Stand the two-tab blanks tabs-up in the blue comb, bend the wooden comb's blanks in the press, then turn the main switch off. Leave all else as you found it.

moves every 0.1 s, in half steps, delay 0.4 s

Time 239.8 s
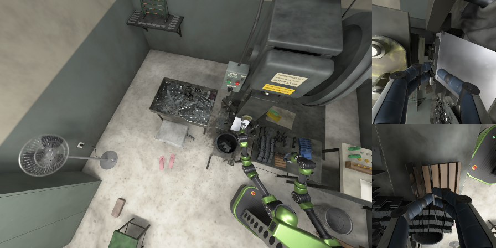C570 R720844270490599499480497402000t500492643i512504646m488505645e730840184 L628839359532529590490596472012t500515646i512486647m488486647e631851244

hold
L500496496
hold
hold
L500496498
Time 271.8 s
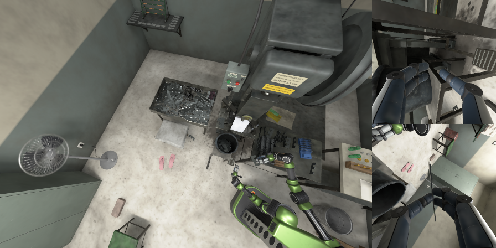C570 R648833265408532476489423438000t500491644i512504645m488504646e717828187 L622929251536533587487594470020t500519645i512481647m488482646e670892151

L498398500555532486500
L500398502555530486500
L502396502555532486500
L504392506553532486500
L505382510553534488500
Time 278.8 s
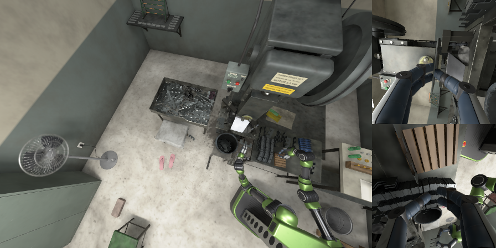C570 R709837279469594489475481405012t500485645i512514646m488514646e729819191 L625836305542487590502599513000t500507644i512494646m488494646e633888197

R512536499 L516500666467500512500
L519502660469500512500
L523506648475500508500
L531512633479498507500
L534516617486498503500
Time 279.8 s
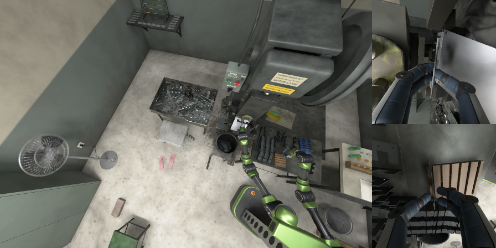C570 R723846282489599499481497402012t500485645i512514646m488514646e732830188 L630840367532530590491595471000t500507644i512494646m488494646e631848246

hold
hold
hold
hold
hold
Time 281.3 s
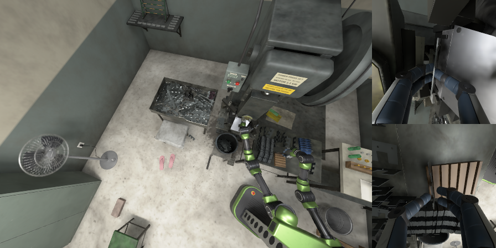C570 R723846282489599499481497402012t500485645i512514646m488514646e732831188 L634842379532532589491595470000t500507644i512495646m488494646e634835253

hold
Li500523487
hold
hold
R498506498500500498500 L500496500
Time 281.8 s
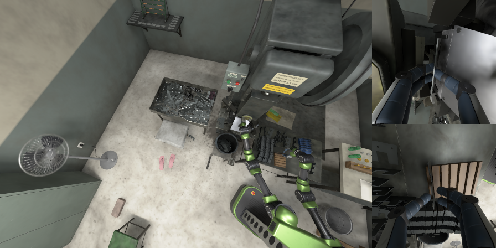C570 R723846282489599499481497402012t500485645i512514646m488514646e732831188 L634842379532532589491595470000t500507644i512495646m488494646e634835253

R496516500500502498500 L500496504500500502500
R496526500 L501498508
R498528500 L503502510
R498528496 L505502512
R498524494 L505502512
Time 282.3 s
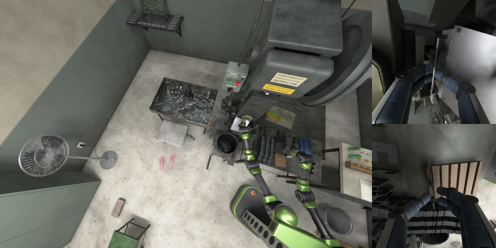C570 R723846282490599499481497402012t500485645i512514646m488514646e732831188 L634842379532532589491595470000t500507644i512495646m488494646e634834253

R499520490 L505500510
R499516488 L505498508
R499514488 L504496504
R499510492
R500506496
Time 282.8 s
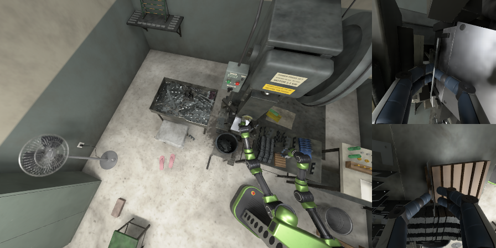C570 R722852282490599499480497402012t500485645i512514646m488514646e731834187 L635843382532532589490595469000t500507644i512495646m488494646e635831255

R500502498
hold
hold
hold
hold
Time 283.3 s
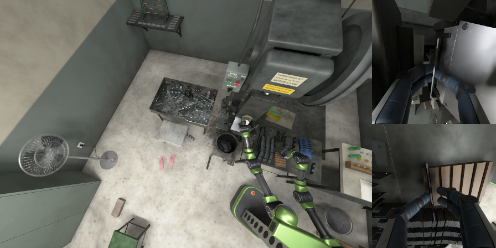C570 R722855280490599499480497402012t500485645i512514646m488514646e731837186 L635843383532532589490595469000t500507644i512495646m488494646e635829256

hold
hold
Rt500501500i500499500m500499500 Lt500479488i500521489m500518490
R500498500t500505500i500495500m500496500 Lt500490496i500510496m500509496
R502498500 L500498494t500501500i500499500m500499500
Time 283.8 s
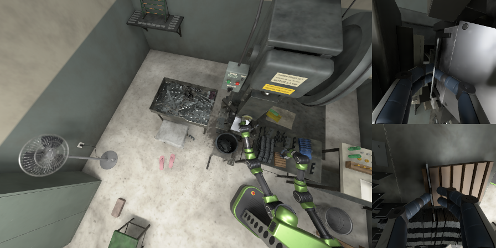C570 R722855280490599499480497402012t500485645i512514646m488514646e731837186 L635843383532532589490595469000t500507644i512495646m488494646e635829256

R502498502t500499500i500495500m500496500 L499498488t500502500i500498500m500498500
Rt500498500i500495500m500495500 L495496484t500502500i500497500m500497500
R502498500i500495500 L492494475t500503500i500497500m500497500
Rm500495500 L487490461t500505500i500494500m500495500
Rt500505499i500498499m500498499 L480488442t500505500m500495500
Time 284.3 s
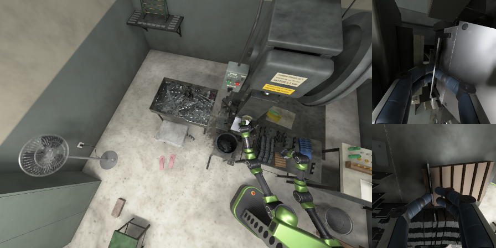C570 R722855281490599499480497402005t500488646i512510646m488511646e731837186 L635843383532532589490595469000t500509645i512494646m488493646e635829256

R500498498t500514494i500492496m500492496 L476482422502502500500m500495500
R500496498t500505500i500499500m500499500 L473480408504502500500t500501500
R500486498t500506497i500494497m500494498 L473478406t500500501m500499501
R500472498t500515492i500485493m500486494 L476480414506502500500
R500462498t500525484i500477487m500478487 L484484441
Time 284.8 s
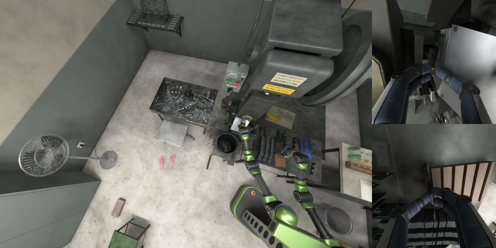C570 R723855281490599499480497402000t500488645i512505646m488505646e731836186 L633842376532532589490595469010t500515645i512487646m488488646e634836253

R500456498i500479488m500479488 L492492465
R500450498i500479488
R500448498t500523486
R500460496
hold
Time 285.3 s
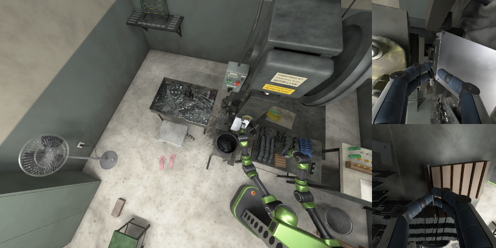C570 R722851281490599499480497402000t500491644i512503646m488504646e731834187 L628838360532530590489595472012t500515646i512486646m488486647e631850245

hold
L500496498
hold
hold
hold
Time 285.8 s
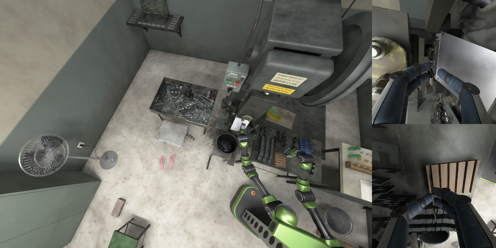C570 R722844281490599499480497402000t500491644i512503646m488504646e731829189 L628839359533530590489596473012t500515646i512486646m488486647e631851244

hold
hold
hold
hold
hold
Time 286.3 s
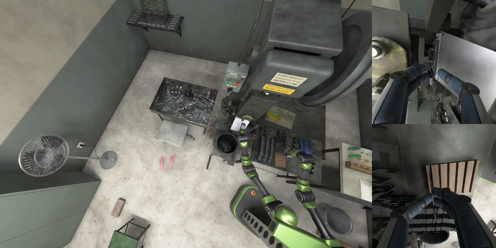C570 R722844281490599499480497402000t500491644i512503646m488504646e731829189 L628838359533530590489596473012t500515646i512486646m488486647e631851244

R498472496 L496500468502500498500t500494500i500505500m500506500
R490450495498502504500 L495502433506498496500
R465444489491506513500 L490508389510498495500t500494500i500505500m500506500
R437458483484510525500 L488512359514496495500t500494500i500505500m500506500
R415476478479512535500 L488514339517498493500i500505500m500505500
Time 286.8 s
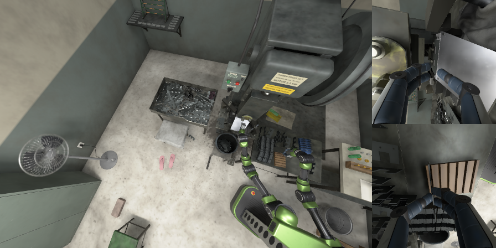C570 R722844281490599499480497402000t500491644i512503646m488504646e731829189 L628838359533529590489596473012t500515646i512486646m488486647e631851244

R406486475477514538500 L486516331519496493500t500497499i500502500m500503499
R402490475475516540500 L488520327519498493500t500488494i500509496m500510495
R400494475475516542500 L488526327519498493500t500483491i500513494m500514493
R400494475475518542500 L490536329516498495500t500477486i500518490m500519490
R400496473475516542500t500523488m500479488 L492548333512496495500t500485492i500512494m500513494
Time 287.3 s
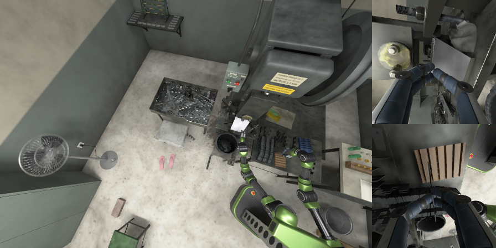C570 R712836279476597492476486404000t500491644i512503646m488504646e729821191 L626840336531521593493598480000t500506646i512494647m488494647e630867230

R400496473475516540500 L496566339510496497500t500493497i500506498m500507498
R400496473475516540500 L497580347506496496500t500500499i500501500m500501500
R400496473475516540500 L500596358504496498500t500502501i500498501m500499500
R398496473475516542500 L504610366502494500500t500502500
R400496473475516542500 L505622378498494500500t500500499i500500499m500501500
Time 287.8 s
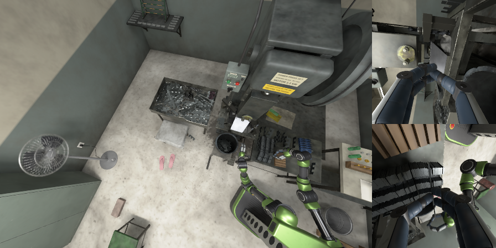C570 R691835274449584480473462411000t500491644i512503646m488504646e726817191 L623847302529510595497600491000t500501643i512497645m488498646e634886203

R400498473475518542500 L506630388494494502500t500499499i500501499
R398496473475518542500 L505636400488494503500i500501500
R398498473475516540500 L505642410482492503500t500499500m500501499
R408498475477514538500 L505650424476492504500
R419498478480512533500 L505656436470492506500
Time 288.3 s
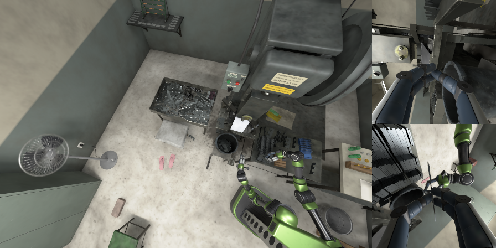C570 R670834269425561474478441423000t500491644i512503646m488503645e723819190 L623868275525508596498600492000t500504644i512496646m488496646e650895170

R445498484486510523500 L504660448465492508500
L503662458459490507500
L504664468455490507500
L504664476451490507500
L503664482451490509500
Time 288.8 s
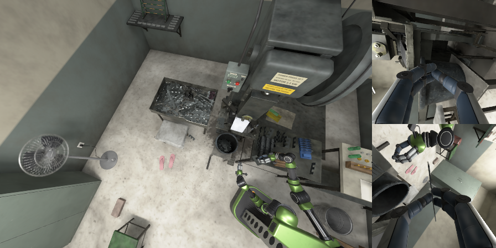C570 R651833265410536475488425436000t500491644i512503646m488503645e718826188 L623898259520523595496597478000t500504644i512496646m488496646e668892150

L503662486453490509500
L504658494457492507500
L504654500462492505500
L505652508468492506500
L505648514472492504500
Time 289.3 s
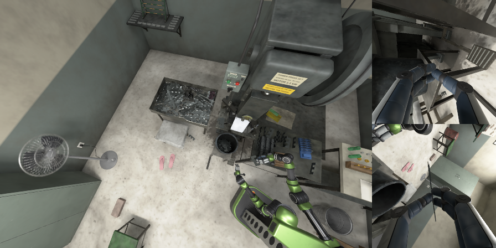C570 R648833264408532476489423437000t500491644i512503646m488503645e717829187 L624932254513551585494586449000t500504644i512496646m488496646e668891145

L507642521478494502500
L506638527480494503500
Rt500523487i500478487m500478487 L506634529484496503500
L506630529486496501500
L505616520488496501500
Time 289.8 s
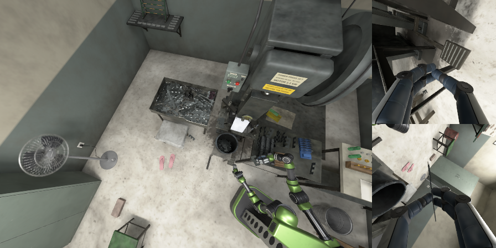C570 R648833264408532476489423437000t500491644i512503646m488503645e717829187 L624964255506570571495571430000t500504644i512496646m488496646e660893151

L503598512
L502582504
L500570500
L500564498
L500566496t500498499i500505498m500505498
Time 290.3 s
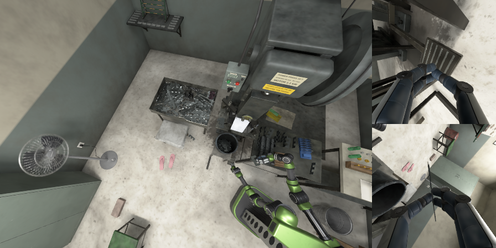C570 R648833264408532476489423437000t500490644i512503645m488503645e717829187 L625991260503577563496563423000t500504644i512496646m488496646e652895167

L502574496t500498499i500508496m500508497
L502572496t500502501i500505498m500505498
L502556496t500501502
Lm500506499
hold
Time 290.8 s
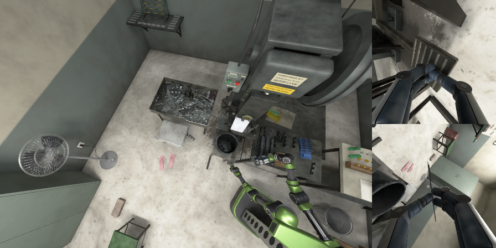C570 R649833264408532476489423437000t500490644i512503645m488503645e717829187 L625999261503577563497563423000t500499641i512493647m488494646e648894177

hold
hold
hold
hold
hold
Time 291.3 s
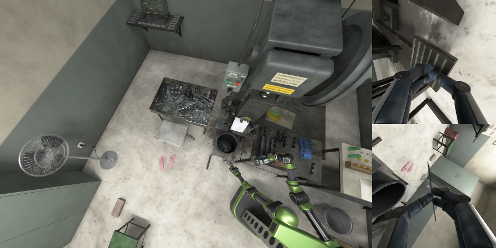C570 R649833264408532476489423437000t500490644i512503645m488503645e717829187 L625999261503577564496564423000t500498642i512492646m488493646e645893184

R498500502
hold
hold
R498500502t500522488
hold
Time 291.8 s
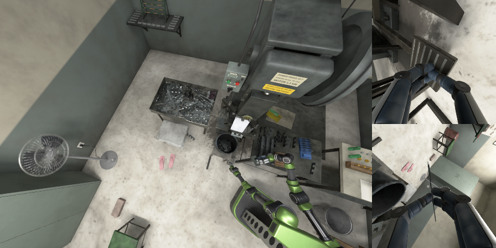C570 R649833264408532476489423437000t500490644i512503645m488503645e717829187 L625999261503577564496564423000t500497642i512492646m488493646e645893184

hold
hold
L502490498
L502458498t500505502i500504499m500505499
L502422498t500513503i500498500m500498500
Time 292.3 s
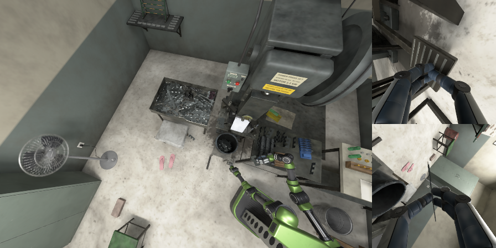C570 R648833264408532476489423437000t500490644i512503645m488503645e717828187 L625999261503577564496564423000t500497642i512492646m488493646e645893184

L500400494500502498500t500520504i500491500m500491500
L497378486506506498500t500522504i500490500m500489500
L494358477514510497500t500523505
L492334473522514498500t500510501
L490328467526518496500t500502500
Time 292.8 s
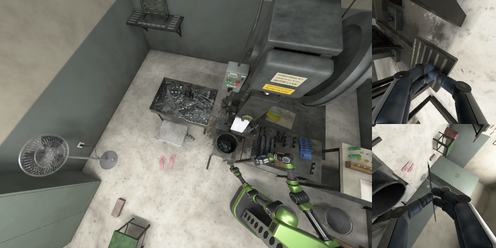C570 R648833264408532476489423437000t500490644i512503645m488503645e717828187 L625999261503577563497563423000t500498640i512491646m488492646e648894177

L490326465530520494500t500498500
L490326467534522494500
L490326469541526493500
L492328473547528491500
L494338477551530490500
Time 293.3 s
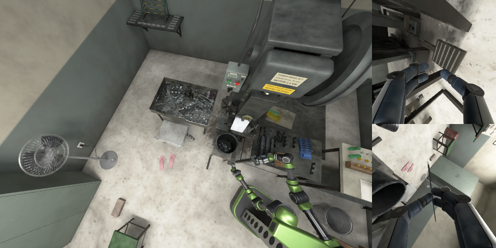C570 R648833264408532476489423437000t500490644i512503645m488503645e717828187 L624973256510570570492571430022t500521645i512482647m488482646e656894158

L495352484555532488500
L497368490555532488500
L498378494557532488500
L500386496557532486500
L500392498557532486500
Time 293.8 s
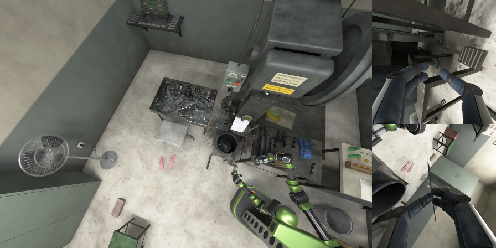C570 R648833264408532476489423437000t500490644i512503645m488503645e717828187 L623939252527547584487588455020t500519646i512482647m488482646e667892150

L500398498555532486500
L498400500555532486500
L498400500555532486500
Rm500478486 L500398502555530486500
L502396502553532486500
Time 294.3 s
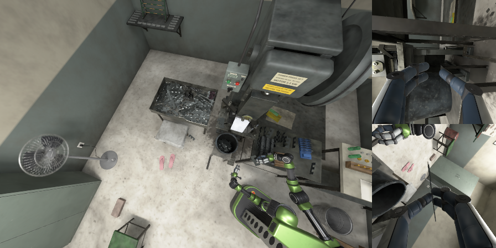C570 R648833265408532476489423437000t500490644i512503645m488503645e717828187 L623916251549511587490599493020t500519646i512482647m488482646e669892155

L504390506553532486500
L505382510553534488500
L507372515551536490500
L509364519549536491500
L512358523545536493500
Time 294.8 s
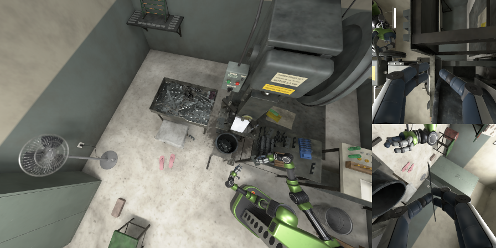C570 R648833265408532476489423437000t500490644i512503645m488503645e717828187 L623895252565476572502595530020t500519646i512482647m488482646e662894162

L514356525540534495500
L516358527538534497500
L522364526534530498500
L528376526530526498500
L540404523520518497500
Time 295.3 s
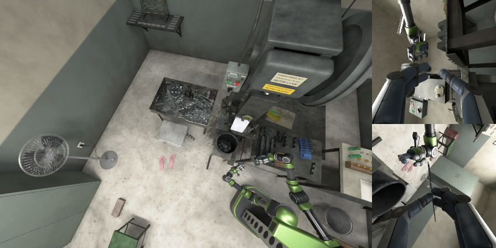C570 R648833265408532476489423437000t500490644i512503645m488503645e717828187 L625868255577452541519580558020t500519646i512482647m488482646e649895170

L545432517
L537462511
hold
L508494501500500500500
hold
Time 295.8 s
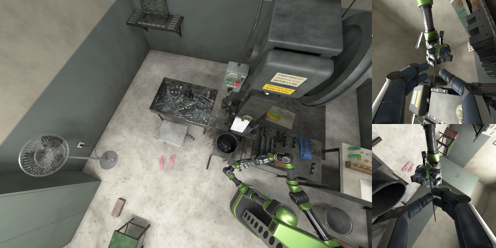C570 R648833265408532476489423437000t500490644i512503645m488503645e717828187 L631843260582445516532566568020t500519646i512482647m488482646e637893182

hold
hold
hold
hold
hold
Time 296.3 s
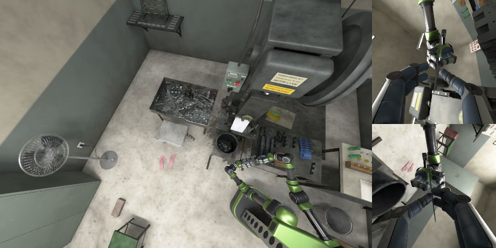C570 R648833265408532476489423437000t500490644i512503645m488503645e717828187 L635840261582444515533566568020t500519646i512482647m488482646e638892183

hold
hold
hold
hold
Rt500521489
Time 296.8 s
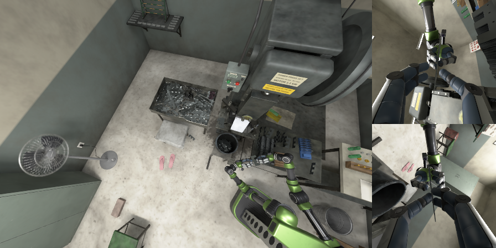C570 R648833265408532476489423437000t500490644i512503645m488503645e717828187 L635840261582444515533566568020t500519646i512482647m488482646e638892183

L500498500
hold
hold
hold
L502498498t500499500i500501500
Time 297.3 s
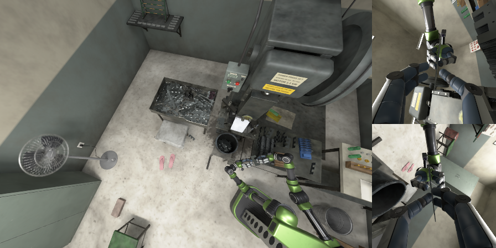C570 R648833265408532476489423437000t500490644i512503645m488503645e717828187 L635840261582444515533566568020t500519646i512482647m488482646e638892183

L510496501t500495500i500505500m500504500
L518492503
L524488506t500495500i500505500
L524486508t500495500i500505500m500504500
L518490505500498498500t500495500i500505500m500504500
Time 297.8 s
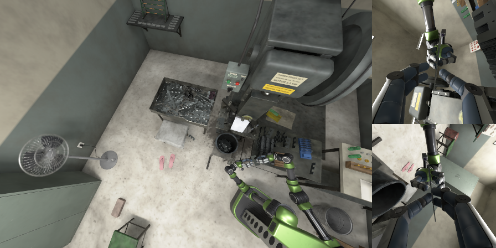C570 R648833265408532476489423437000t500490644i512503645m488503645e717828187 L635840261582444515533566568020t500519646i512482647m488482646e637892183

Lt500495500i500505500m500504500
Lt500495500i500505500m500504500
L500496498500500500500t500495500i500505500m500504500
Lt500500499i500502500m500504501
Lt500501499i500500499m500504500
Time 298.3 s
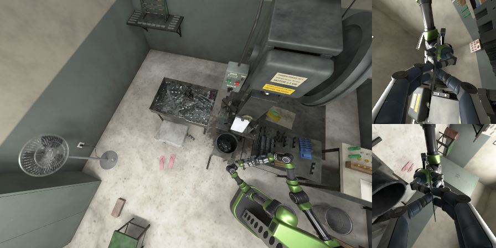C570 R648833265408532476489423437000t500490644i512503645m488503645e717828187 L639839263582444515533565568005t500511646i512490647m488488646e639893183

Lm500505500
Lt500487495i500509496m500507496
Lt500477488i500518492m500514492
Lt500470482i500523488m500520488
Lt500473483i500523488
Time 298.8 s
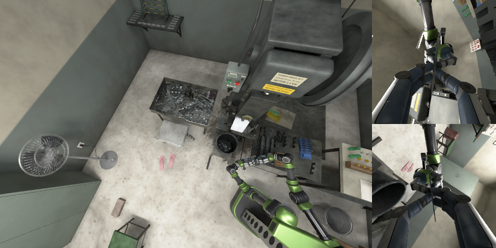C570 R648833265408532476489423437000t500490644i512503645m488503645e717828187 L639839263581444515533566568000t500510645i512492647m488492647e639893182

hold
Lt500474484
hold
Rt500519491i500480488m500479488
Rt500509496i500490495m500490495
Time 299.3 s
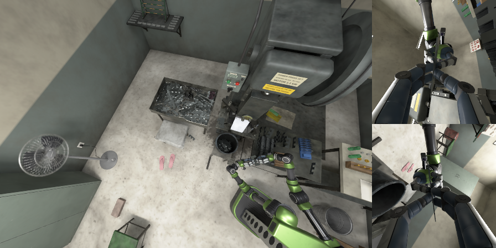C570 R648833264408532476489423437000t500490644i512503645m488503645e717828187 L639838263581444515533566568000t500506644i512494646m488493646e639893182

R500496498t500499500i500501500m500501500 L500496498
Rt500498500i500502500m500502500
R500496498t500498500i500503500m500503500
R514492499t500497500i500503500m500503500 L488504497498498500500
R536488503t500490500i500513500m500513500 L470512498496496500500
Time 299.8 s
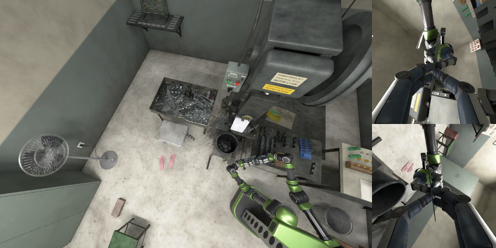C570 R648833265408532476489423437000t500489644i512503646m488503645e717828187 L639838263581444515533566568000t500506644i512494646m488493646e639893182

R565484495t500488501i500516501m500516501 L463514511486486499500i500524487
R588484480t500492501i500514501 L468506532476478500500
R603486463 L476496552468470500500
R612488450t500499500i500504500 L479490563462464499500
R616488444m500502500 L481488569460460499500
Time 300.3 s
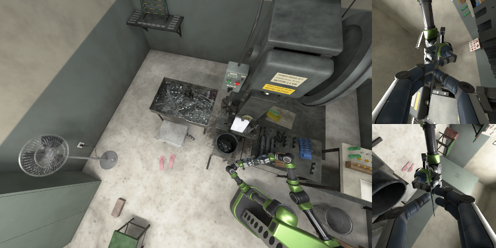C570 R651832265408532476489423437013t500482645i512511646m488512646e718828187 L636840263581444517532567568000t500506644i512494646m488493646e638893183

R616488442m500501500 L481486571458458497500
R608490448 L481486571458460497500
R592492452 L481486571458460497500
R565494467 L481486573458460499500
L481484573458458499500
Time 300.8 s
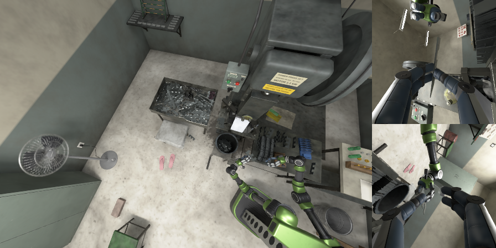C570 R672830258408532477489423437029t500476645i512523647m488523647e728839185 L631839275574452547518581556000t500506644i512494646m488493646e638892183

R515498489 L482484579458460499500
L484484585456460501500
L487486603456464503500t500475485
L489488624454466505500
L496490642455474507500
